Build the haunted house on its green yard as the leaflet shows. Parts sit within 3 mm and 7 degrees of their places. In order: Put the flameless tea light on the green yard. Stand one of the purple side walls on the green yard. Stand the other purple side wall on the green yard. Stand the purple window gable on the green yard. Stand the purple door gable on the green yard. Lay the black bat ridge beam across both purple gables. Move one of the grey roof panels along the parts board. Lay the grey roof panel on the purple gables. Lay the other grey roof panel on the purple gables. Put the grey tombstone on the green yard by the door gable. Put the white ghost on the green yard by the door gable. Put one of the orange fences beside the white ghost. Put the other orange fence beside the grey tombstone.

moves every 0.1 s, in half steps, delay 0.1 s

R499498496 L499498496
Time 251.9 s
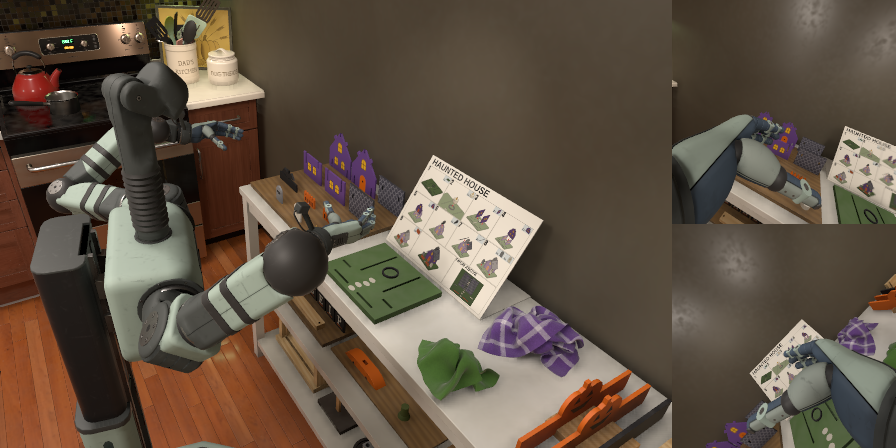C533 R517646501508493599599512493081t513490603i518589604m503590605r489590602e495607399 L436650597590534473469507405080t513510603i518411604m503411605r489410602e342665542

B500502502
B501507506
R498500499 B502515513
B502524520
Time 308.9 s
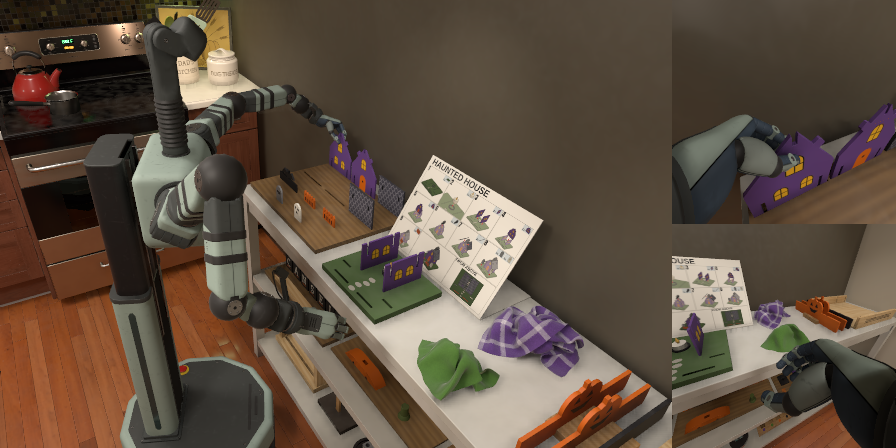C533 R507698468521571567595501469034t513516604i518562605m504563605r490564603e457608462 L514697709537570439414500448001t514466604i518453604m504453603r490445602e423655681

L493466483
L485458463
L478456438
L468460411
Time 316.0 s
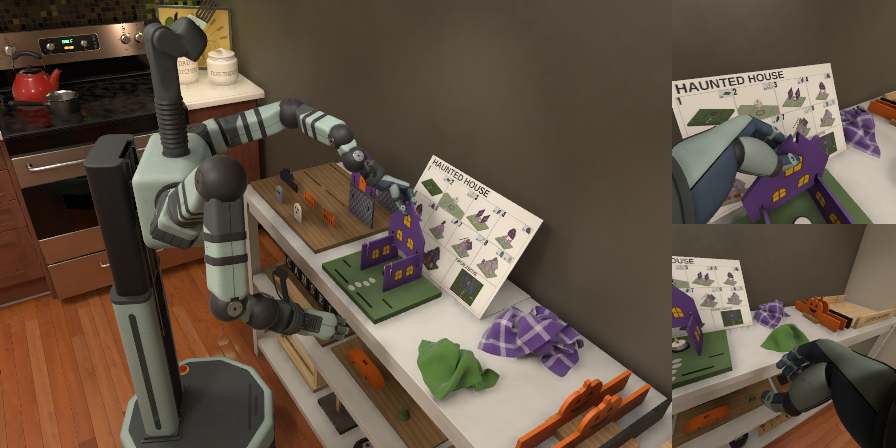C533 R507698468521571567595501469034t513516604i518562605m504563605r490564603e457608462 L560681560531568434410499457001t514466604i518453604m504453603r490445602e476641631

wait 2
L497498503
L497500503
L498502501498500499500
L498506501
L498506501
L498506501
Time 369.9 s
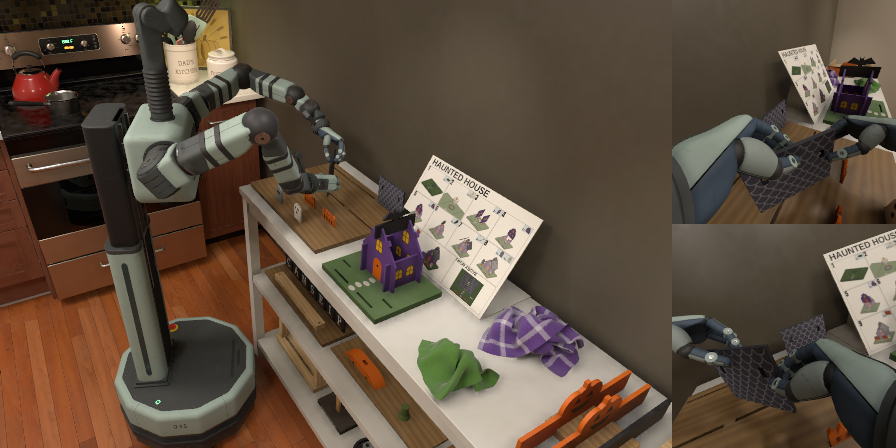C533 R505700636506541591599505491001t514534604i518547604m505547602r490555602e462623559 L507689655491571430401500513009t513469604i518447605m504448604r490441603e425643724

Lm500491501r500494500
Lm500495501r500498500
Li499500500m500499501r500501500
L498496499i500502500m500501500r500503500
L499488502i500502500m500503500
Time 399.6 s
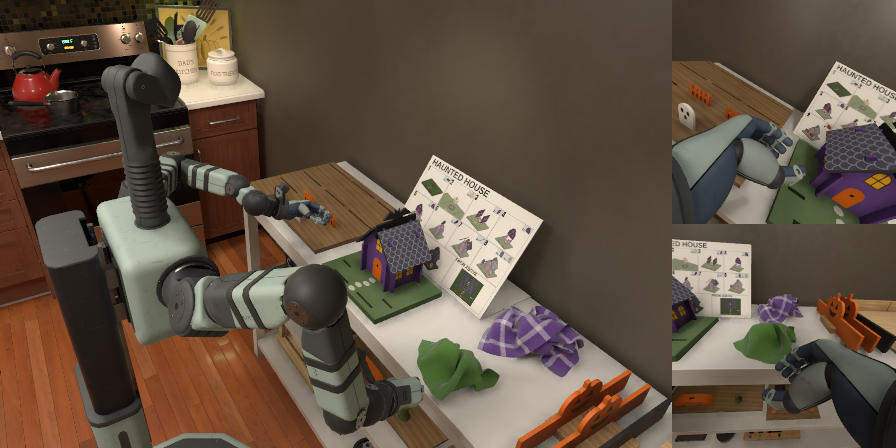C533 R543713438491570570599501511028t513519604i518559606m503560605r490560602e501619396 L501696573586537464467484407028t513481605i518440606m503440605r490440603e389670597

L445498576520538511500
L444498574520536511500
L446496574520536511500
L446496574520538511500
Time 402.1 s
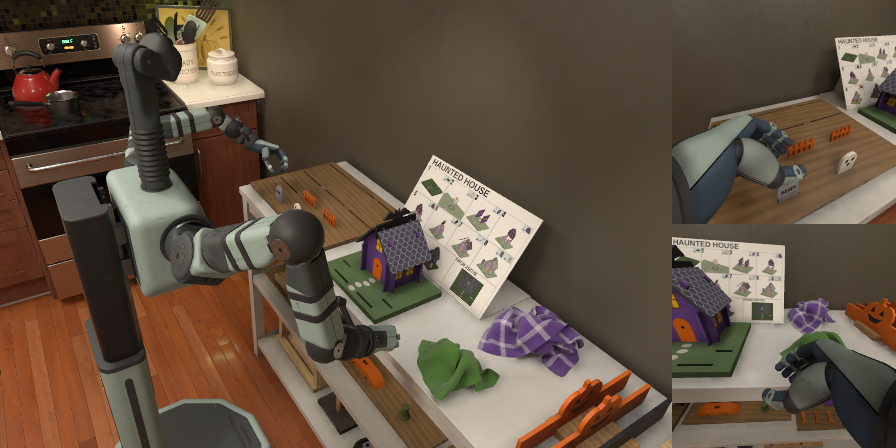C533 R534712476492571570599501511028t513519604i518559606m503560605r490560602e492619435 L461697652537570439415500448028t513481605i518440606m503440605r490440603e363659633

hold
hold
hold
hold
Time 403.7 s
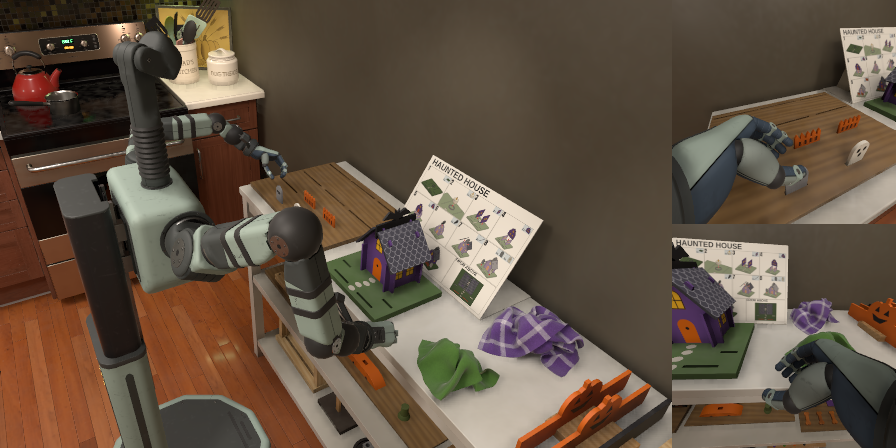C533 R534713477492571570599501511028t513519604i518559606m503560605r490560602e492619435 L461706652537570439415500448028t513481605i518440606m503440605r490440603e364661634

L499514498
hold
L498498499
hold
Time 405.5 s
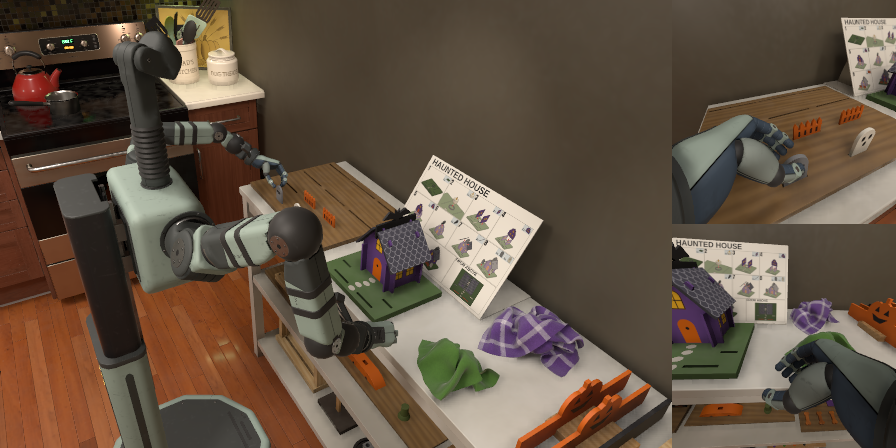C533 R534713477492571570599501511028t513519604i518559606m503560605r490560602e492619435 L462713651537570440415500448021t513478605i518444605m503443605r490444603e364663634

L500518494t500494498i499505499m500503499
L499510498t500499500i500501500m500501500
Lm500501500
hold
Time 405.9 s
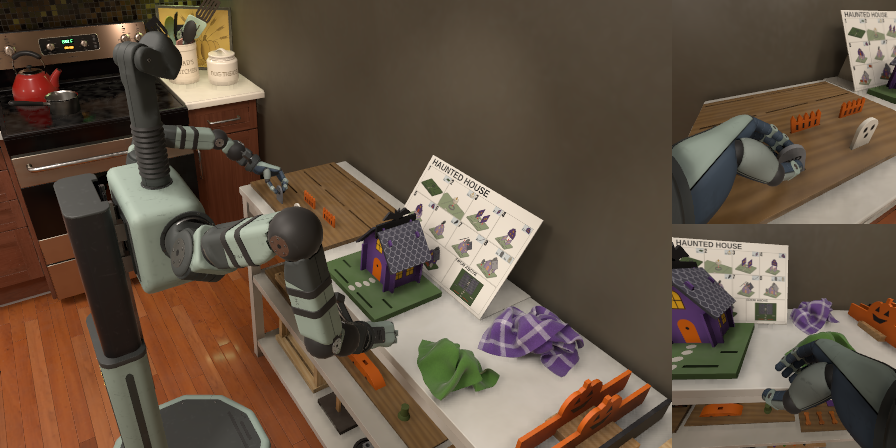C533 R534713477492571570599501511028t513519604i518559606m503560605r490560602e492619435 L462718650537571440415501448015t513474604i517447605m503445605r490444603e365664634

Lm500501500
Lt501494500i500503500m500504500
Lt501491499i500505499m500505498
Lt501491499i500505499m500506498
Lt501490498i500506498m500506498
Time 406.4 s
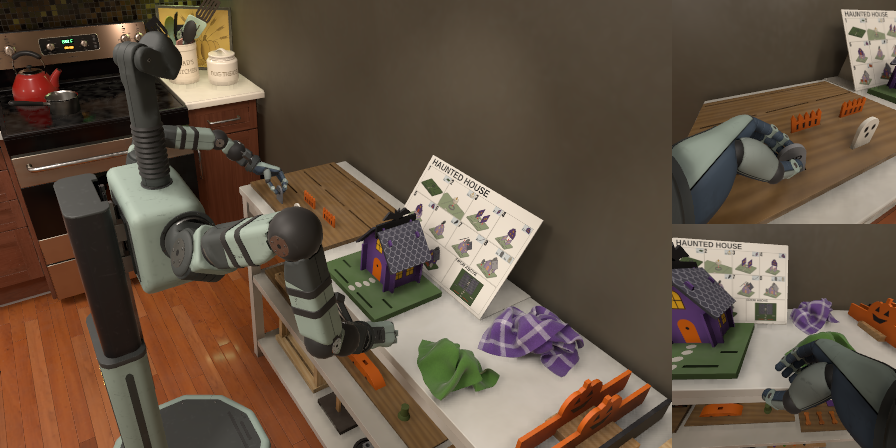C533 R534713477492571570599501511028t513519604i518559606m503560605r490560602e492619435 L462718651537571440415501448011t513472604i518448605m503448605r490445603e365664634

Li500505499m500505499
Lt501490498i500505499m500505499
Lt500489497
Lt500488496i500505499m501505498
Lt500486495m501506498
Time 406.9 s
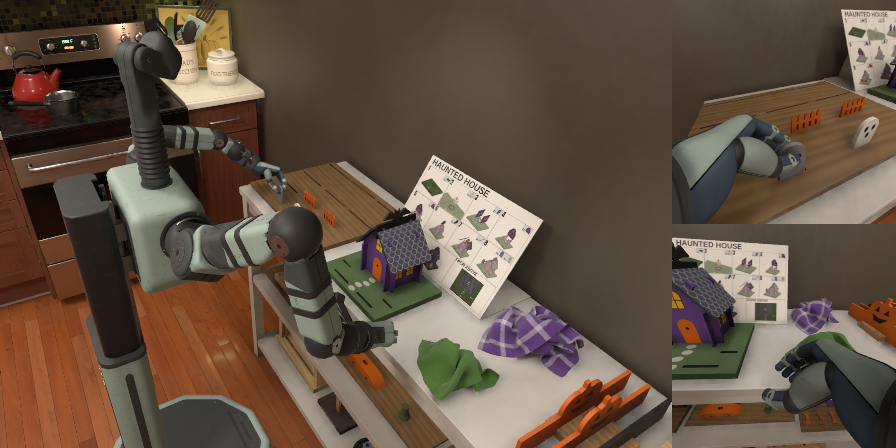C533 R534713477492571570599501511028t513519604i518559606m503560605r490560602e492619435 L462718651537571440415501448002t514466604i518452605m503452604r490445603e365664634

L499498498t500485494m501507496
Lt499485494i499505498
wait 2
L499494498
L499488498
L503472495
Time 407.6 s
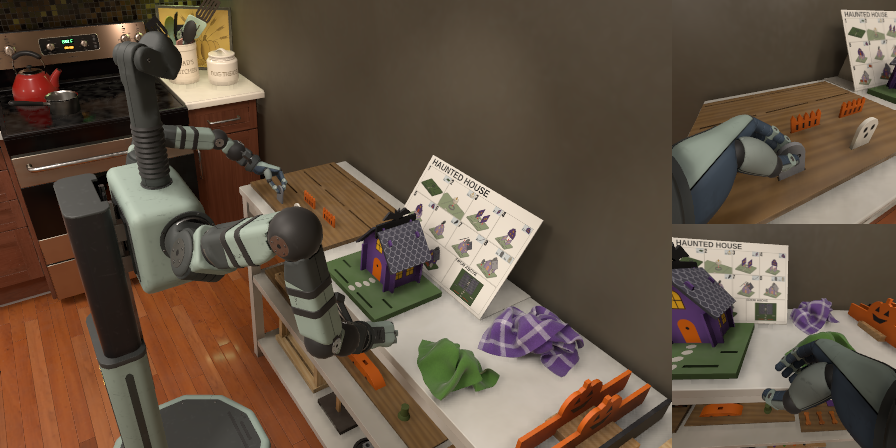C533 R534713477492571570599501511028t513519604i518559606m503560605r490560602e492619435 L462717650537571440415501448001t513466604i518451605m504452603r490445603e365663634

L507460488501500498500
L519446472502500493500
L534438453502502491500
L549434432501502487500
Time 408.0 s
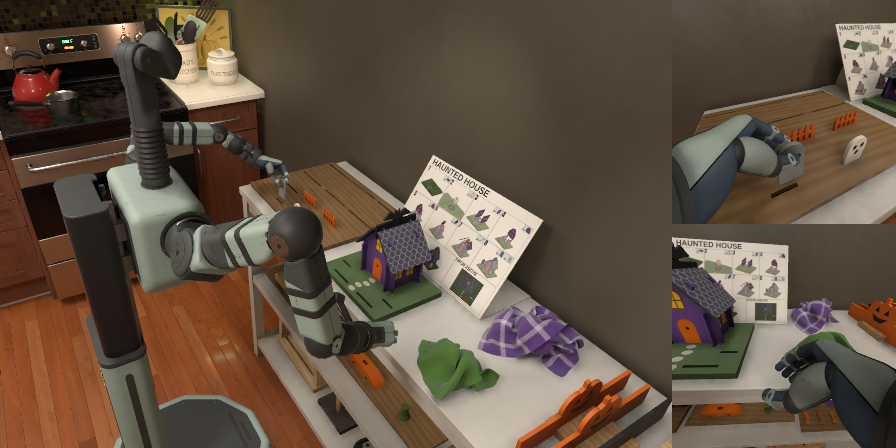C533 R534713477492571570599501511028t513519604i518559606m503560605r490560602e492619435 L466708646540570440415504448001t513465604i518451605m504452603r490445603e364662634

L560436418501502483500
L563448407501502483500
L561462399501502483500e531516506
L556482392501502481500e535524507
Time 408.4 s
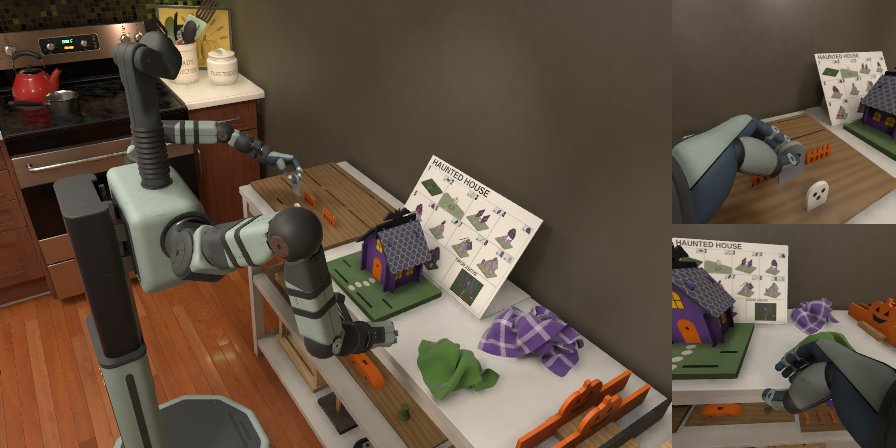C533 R534713477492571570599501511028t513519604i518559606m503560605r490560602e492619435 L479696629546566441415514450001t513465604i518451605m504452603r490445603e366661634

L554500391501502481500
L553510389501502481500
L553516387501502483500
L554522385499502484500
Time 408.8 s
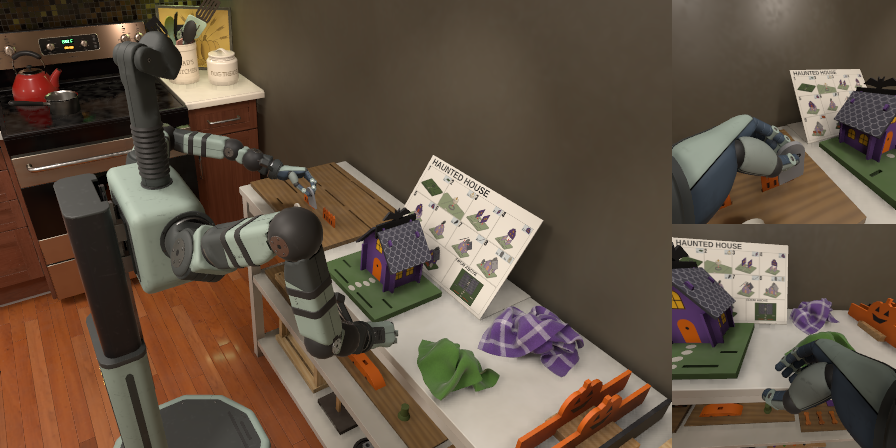C533 R534713477492571570599501511028t513519604i518559606m503560605r490560602e492619435 L491697606553560440417525451001t513465604i518451605m504452603r490445603e375666636

L553526389501502483500
L553530389501502483500e586568480
L553530389501500481500
L549532396499500484500
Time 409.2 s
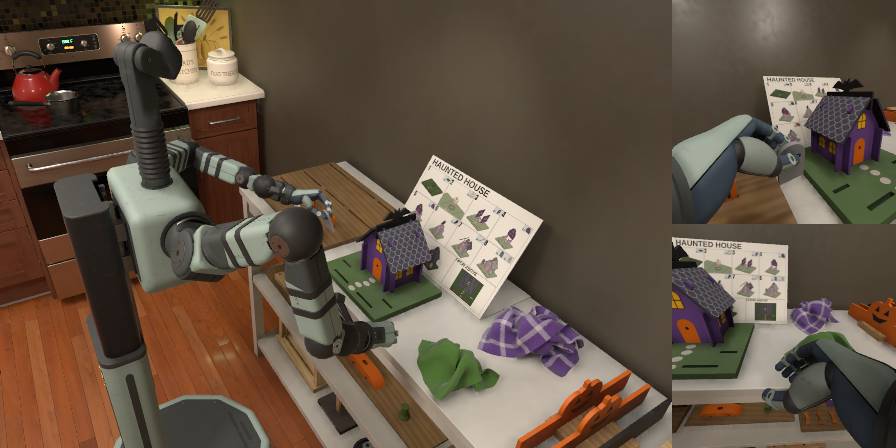C533 R534713477492571570599501511028t513519604i518559606m503560605r490560602e492619435 L504702582559554440419536453001t513465604i518451605m504452603r490445603e392677634

L544532406500500485500
L533530428501502487500e556558455
L522530452502500491500
L508524479
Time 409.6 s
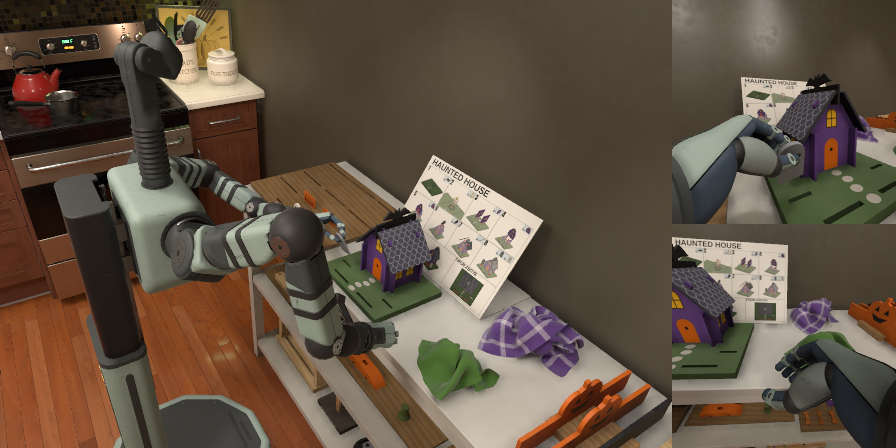C533 R534713476492570570599501511028t513519604i518559606m503560605r490560602e492619435 L514709565564548440423544454001t513465604i518451605m504452603r490445603e408691625

L500514494
L498508501
hold
hold
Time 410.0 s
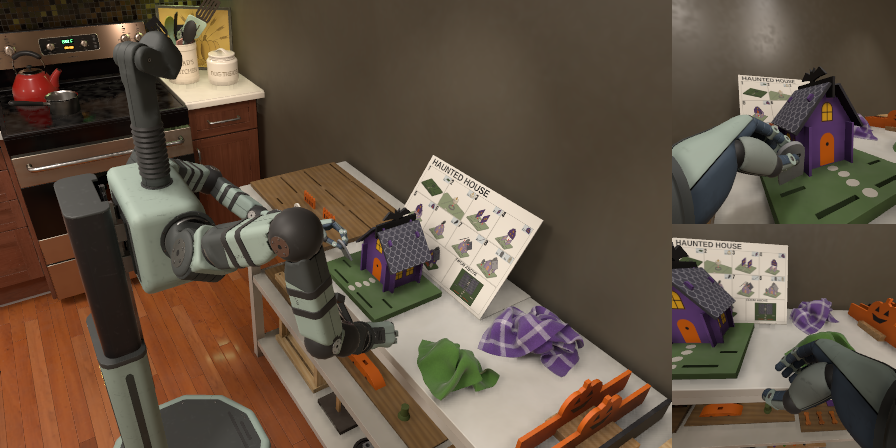C533 R534713477492570570599501511028t513519604i518559606m503560605r490560602e492619435 L515712563564548440424545454001t513465604i518451605m504452603r490445603e410695622

hold
hold
L496498501
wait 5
L496498501
hold
hold
hold
L496500501499502498500
L494502500501504496500
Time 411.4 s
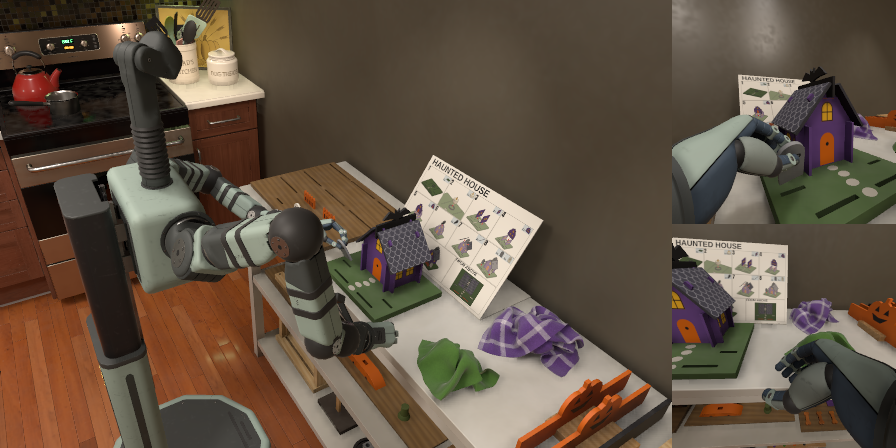C533 R534713476492570570599501511028t513519604i518559606m503560605r490560602e492619435 L514712563564548440424545454001t513465604i518451605m504452603r490445603e410695622

L494506500502504493500
L493508498504506493500
L493510498504506493500
L493508498504506491500
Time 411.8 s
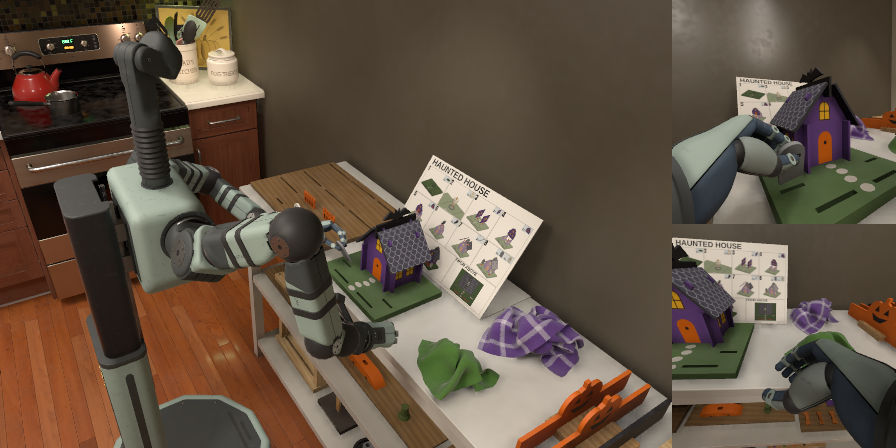C533 R534713476492570570599501511028t513519604i518559606m503560605r490560602e492619435 L514713563564546439424549457001t513465604i518451605m504452603r490445603e409696622

L493510498502504493500
L496508499501502496500
L496506499
L494504500
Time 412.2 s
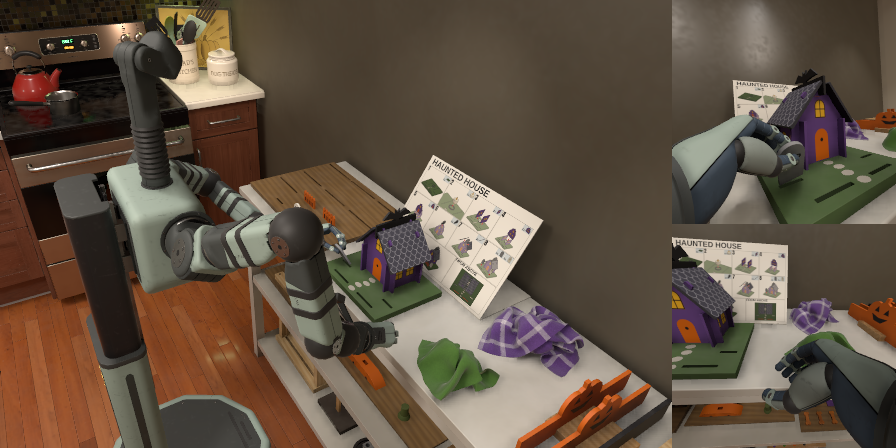C533 R534713476492570570599501511028t513519604i518559606m503560605r490560602e492619435 L513715562564544438425553460001t513465604i518451605m504452603r490445603e409697621

L493504498
L491502498
L491502498
L494500500497500505500
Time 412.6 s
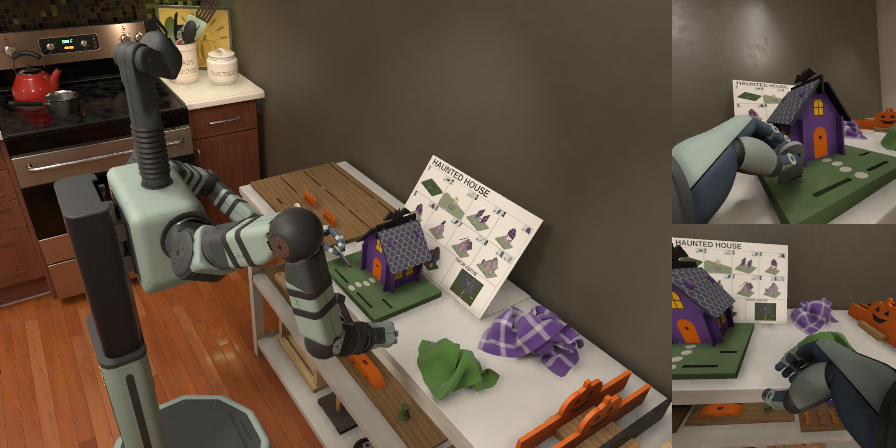C533 R534713476492570570599501511028t513519604i518559606m503560605r490560602e492619435 L512716562564544438425553460001t513465604i518451605m504452603r490445603e408698621

L499498502495500510500
L504496507490500515500
L507496509489500520500
L507496509489500520500
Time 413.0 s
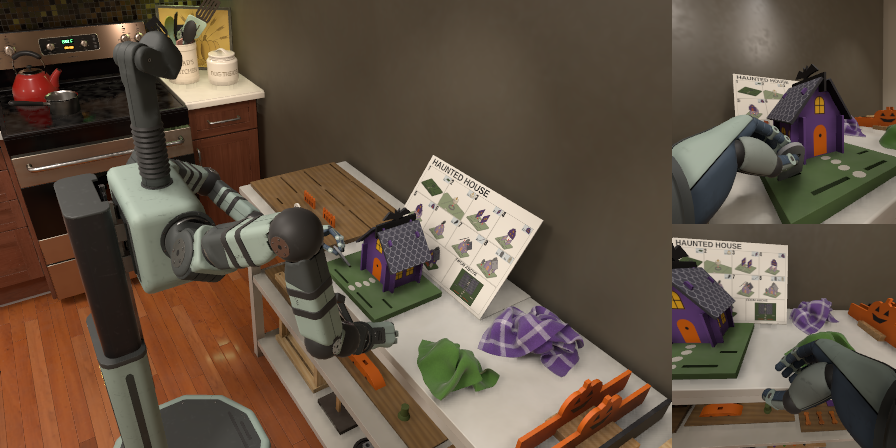C533 R534713476492570570599501511028t513519604i518559606m503560605r490560602e492619435 L512717562561546436422546458001t513465604i518451605m504452603r490445603e408696622

L507496510489500520500e507484509
L507496510487500520500
L507496510488500522500
L509496508490500522500
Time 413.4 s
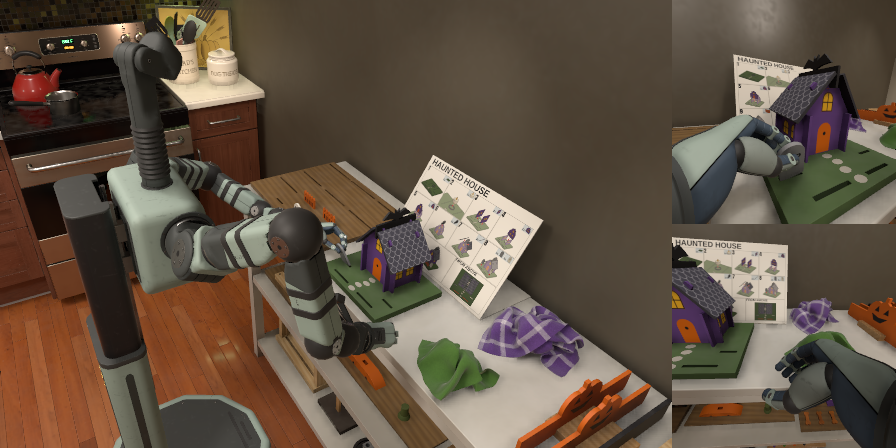C533 R534713476492570570599501511028t513519604i518559606m503560605r490560602e492619435 L514716564554548431416530455001t513465604i518451605m504452603r490445603e410692624

L509496508492500521500
L507496504498500521500
L508496498507500519500
L509496493513500517500
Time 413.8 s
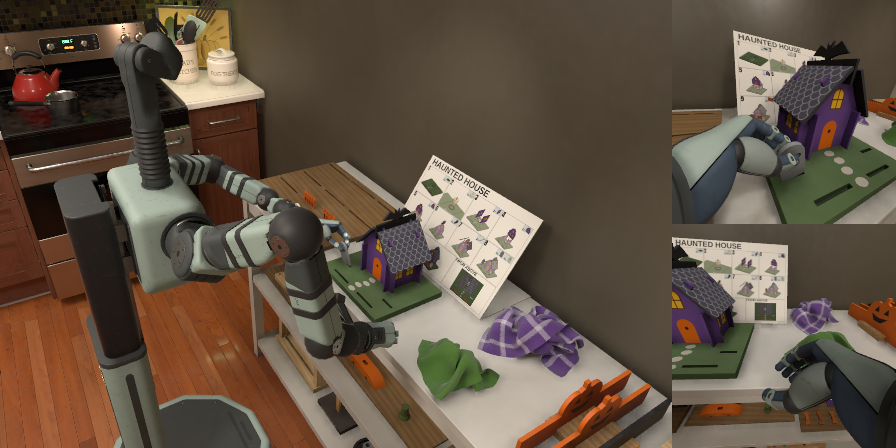C533 R534713476492570570599501511028t513519604i518559606m503560605r490560602e492619435 L516716565547552429413514453001t513465604i518451605m504452603r490445603e413686626

L506498492517500516500
L506500492517500514500
L504504493513500511500
L501506496508500506500
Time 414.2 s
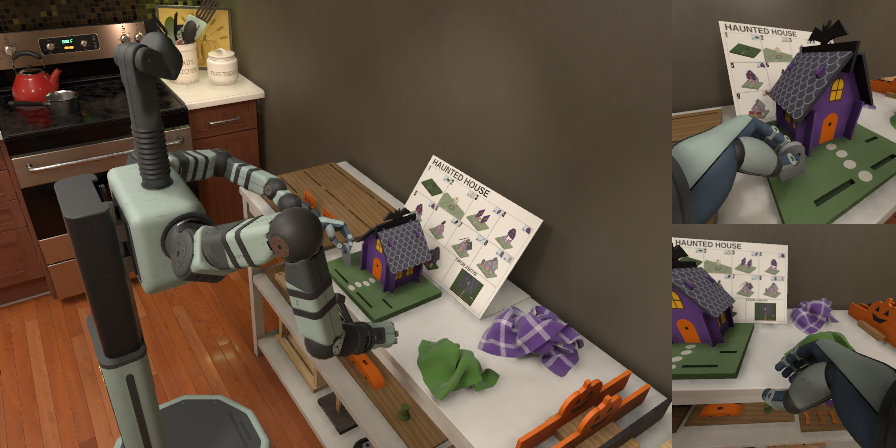C533 R534713476492570570599501511028t513519604i518559606m503560605r490560602e492619435 L518716564540565435412508454001t513465604i518451605m504452603r490445603e420681625

L499508496
L498508499
hold
L498502501
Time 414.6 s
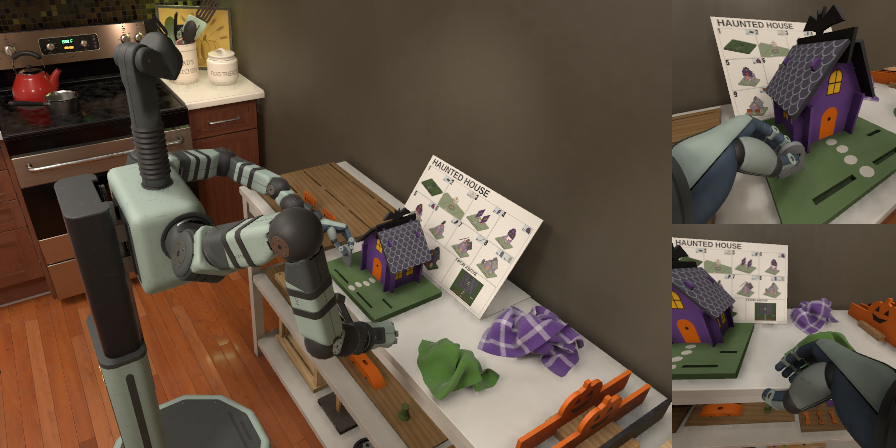C533 R534713476492570570599501511028t513519604i518559606m503560605r490560602e492619435 L519718563538568437411507454001t513465604i518451605m504452603r490445603e422680623

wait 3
L496502501
hold
hold
R496498516 Lt499498499i500503499m500504498
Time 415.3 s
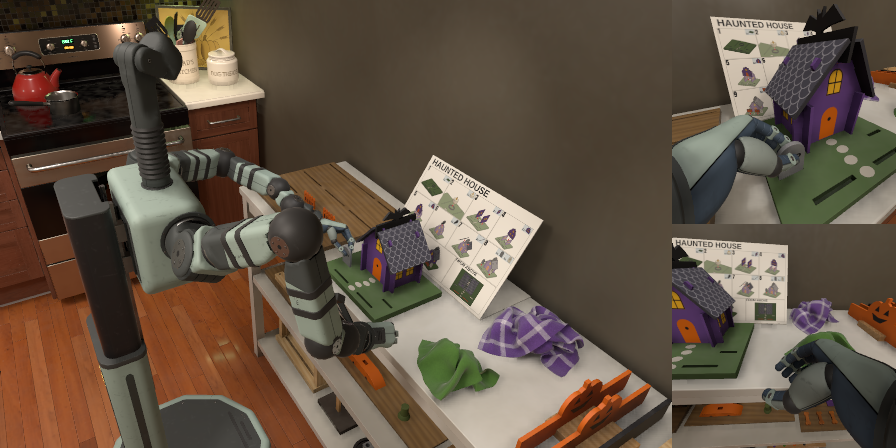C533 R534713476492570570599501511028t513519604i518559606m503560605r490560602e492619435 L519718563538568437411508454001t513465604i518451605m504452603r490445603e422680623

R496498537500498500500 Lt500499500i500501500m500501500
R497496568500494500500 Lt500501500i500499500m500499500r500499500
R495494593500492500500
R493494614500490500500 Lt500500499i500498500m500499500r500498500
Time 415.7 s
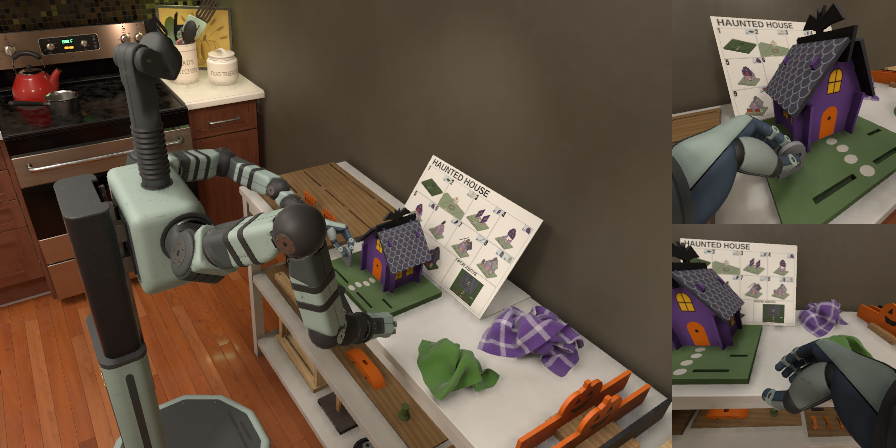C533 R533712489489570570599501514028t513519604i518559606m503560605r490560602e494618440 L519718563538568437411507454004t513468605i518450605m504451603r490444603e422680623

R492494623499490498500 Lm500499500r500498500
R490494626499490498500 Lt500504500i500496500m500495500r500495500
R485492623500490500500 Lt499511500i500492500m500490501r500493500
R472490620500490500500 L495492506t499513500i500490500m500488501r500492500
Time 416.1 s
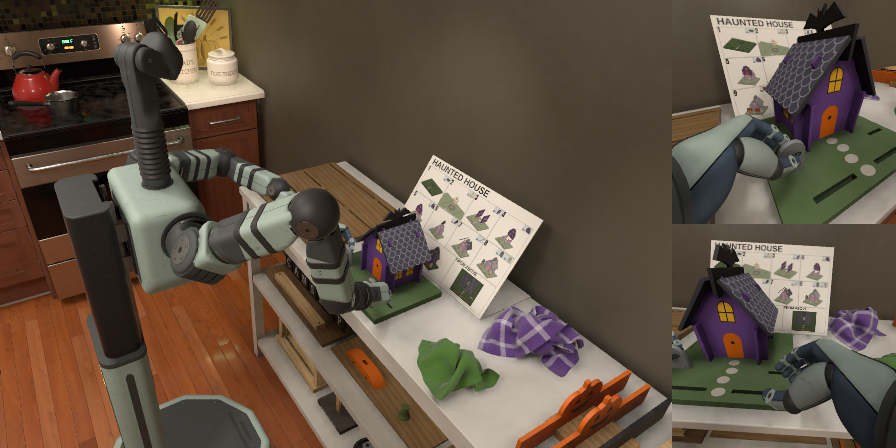C533 R532712512485571569598501521028t513519604i518559606m503560605r490560602e498617450 L519719563538568437411507454008t513469604i518448605m504448603r490441603e422680623

R458488616500490500500 L489484513i500493500m500492501r500496500e490496507
R445486612500490500500 L479476527i500498500m500497501e477492515
R435484608500490500500 L465472537r500502500e464482525
R431484607500490500500 L447472555500498500500m500502500r500503500e442476536
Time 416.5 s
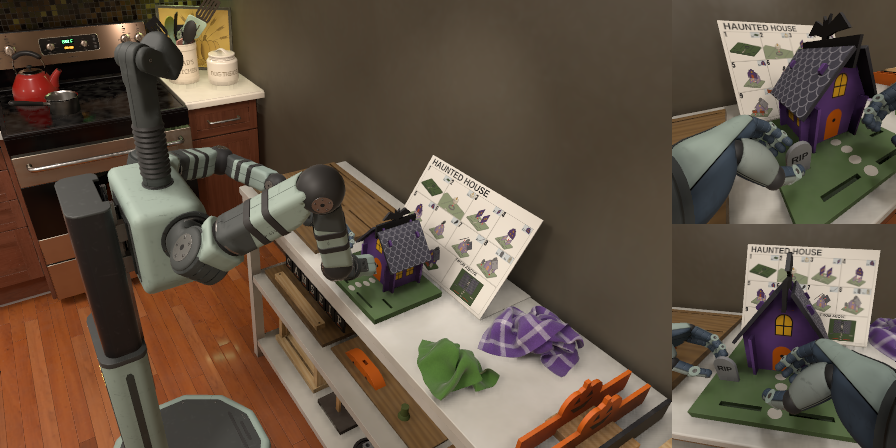C533 R523710536479571568596501528028t513519604i518559606m503560605r490560602e501615468 L516715567538568437412507454028t512480604i518440605m504439605r490435603e420679625

R429484608500490500500 L430478566501498502500m500501500e420478540
R428484606500490500500 L412488577501498502500m500501500r500503499e398480538
R430484605502490499500 L402496580501498504500e385476533
R430484605502490499500 L397498584e376472523
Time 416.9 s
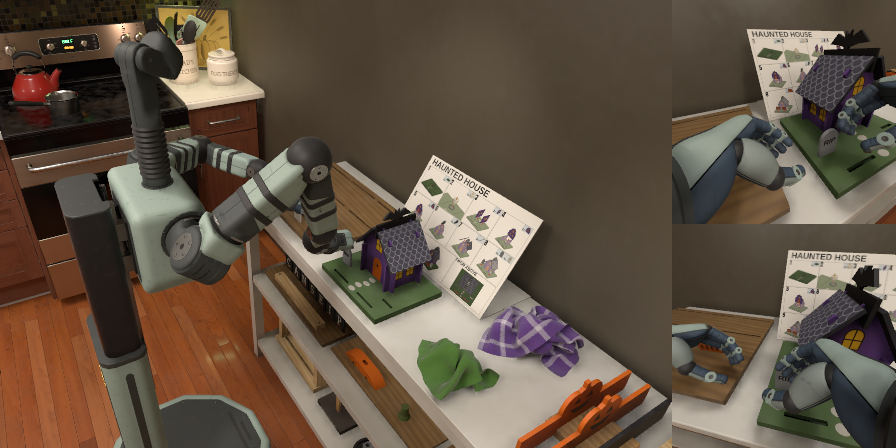C533 R508707559474571566594502535028t513519604i518559606m503560605r490560602e495610488 L500712581538569438412506452028t512481604i518441605m504440605r490439602e403674633

R432484605500490500500 L397498584499498504500r500501500e372472512
R434484604500490500500 L397500584
R436486604500490500500 L398500581501498504500
R441492604500490500500e465518560 L401498583501498504500
